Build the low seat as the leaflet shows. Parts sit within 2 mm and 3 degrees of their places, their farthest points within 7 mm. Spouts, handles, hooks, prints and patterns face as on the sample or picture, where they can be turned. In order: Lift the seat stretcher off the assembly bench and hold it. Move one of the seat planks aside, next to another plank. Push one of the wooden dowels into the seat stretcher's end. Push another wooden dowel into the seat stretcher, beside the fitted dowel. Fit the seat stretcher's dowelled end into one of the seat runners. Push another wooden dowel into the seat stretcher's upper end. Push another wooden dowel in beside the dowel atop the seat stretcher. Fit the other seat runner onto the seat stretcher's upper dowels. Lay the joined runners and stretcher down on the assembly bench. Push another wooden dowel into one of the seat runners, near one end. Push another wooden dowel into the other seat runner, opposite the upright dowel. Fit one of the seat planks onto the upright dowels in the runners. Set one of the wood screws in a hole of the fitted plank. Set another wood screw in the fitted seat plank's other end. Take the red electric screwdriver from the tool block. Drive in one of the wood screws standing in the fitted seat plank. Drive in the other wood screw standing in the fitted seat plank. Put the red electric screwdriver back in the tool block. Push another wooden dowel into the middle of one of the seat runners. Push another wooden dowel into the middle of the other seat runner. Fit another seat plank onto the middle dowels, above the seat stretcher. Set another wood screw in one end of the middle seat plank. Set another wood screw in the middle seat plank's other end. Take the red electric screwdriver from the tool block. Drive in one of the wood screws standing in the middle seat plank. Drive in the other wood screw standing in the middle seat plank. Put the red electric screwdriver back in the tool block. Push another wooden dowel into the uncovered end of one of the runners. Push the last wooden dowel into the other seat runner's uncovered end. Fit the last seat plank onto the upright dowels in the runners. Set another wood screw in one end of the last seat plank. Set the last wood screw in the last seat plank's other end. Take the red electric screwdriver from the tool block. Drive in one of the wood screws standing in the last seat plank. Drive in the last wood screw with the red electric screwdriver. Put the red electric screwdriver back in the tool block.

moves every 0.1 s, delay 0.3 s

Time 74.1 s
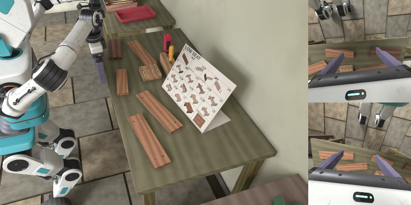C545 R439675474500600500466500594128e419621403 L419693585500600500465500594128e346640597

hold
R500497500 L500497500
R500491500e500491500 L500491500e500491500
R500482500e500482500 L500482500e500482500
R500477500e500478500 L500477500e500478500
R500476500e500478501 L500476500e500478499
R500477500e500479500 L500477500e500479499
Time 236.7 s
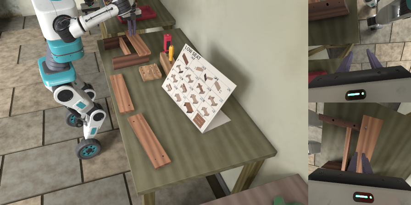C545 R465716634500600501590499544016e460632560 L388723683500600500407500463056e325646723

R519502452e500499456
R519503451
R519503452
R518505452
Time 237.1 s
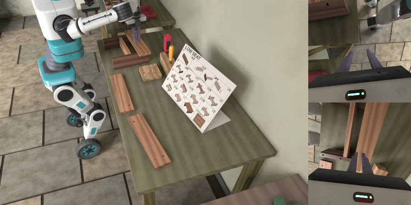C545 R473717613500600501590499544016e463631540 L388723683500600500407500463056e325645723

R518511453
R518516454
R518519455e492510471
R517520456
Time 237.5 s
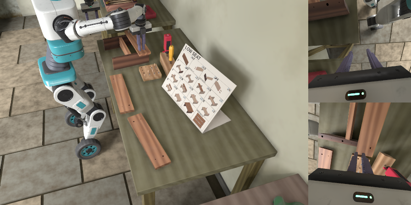C545 R481718594500600501590500544016e462634520 L388723683500600500407500463056e325645723

R517520456
R516521457
R513515468e492515481
R508509480e495512488
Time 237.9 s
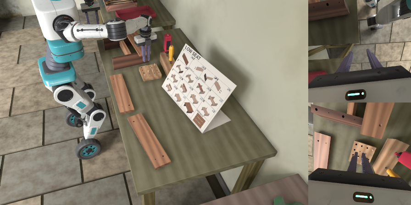C545 R489726571500600501590500544016e458639506 L388723683500600500407500463056e325645723

R504504491
hold
hold
hold
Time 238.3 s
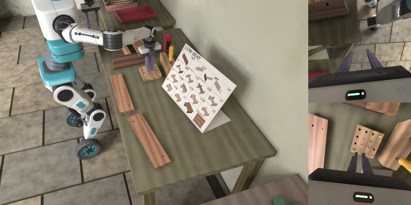C545 R495733557500600501590500544016e454645497 L388723683500600500407500463056e325645723

hold
R499503502
R498508503
R498512504
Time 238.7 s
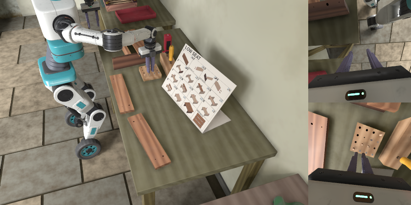C545 R495733556500600500590500544016e454645496 L388723683500600500407500463056e325645723

R498515505
R499514504
R499512501
R500507500
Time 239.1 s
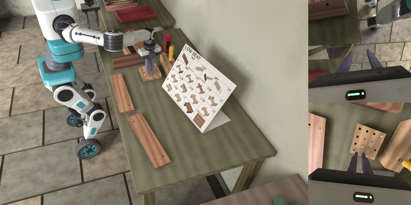C545 R494737558500600500590500544016e455646498 L388723683500600500407500463056e325645723

R500503500
hold
R500500500500500500484
hold
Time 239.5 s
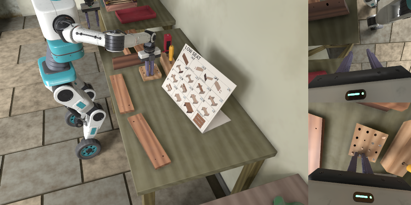C545 R494741558500600500590500544016e456648499 L388723683500600500407500463056e325645723

hold
hold
hold
hold
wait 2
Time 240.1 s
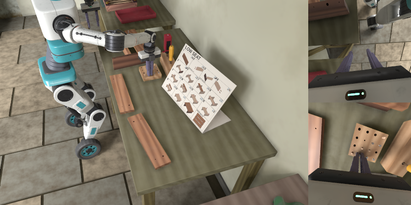C545 R494742558500600500590500544006e456648499 L388723683500600500407500463056e325645723

R500492500
R500483501
R499475505
R498470511
R497470525
R496472537e511484526
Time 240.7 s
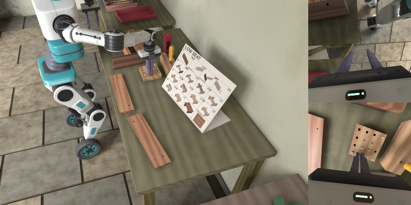C545 R494738558500600500590500544006e455647498 L388723683500600500407500463056e325645723

R495474542e512482532
R494474543
R494475542
R495477542
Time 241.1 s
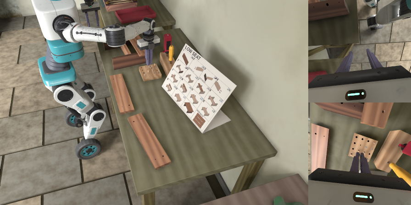C545 R493727566500600500590500544006e458641504 L388723683500600500407500463056e325645723

R495483545
R494491545
R495498535
R498500522
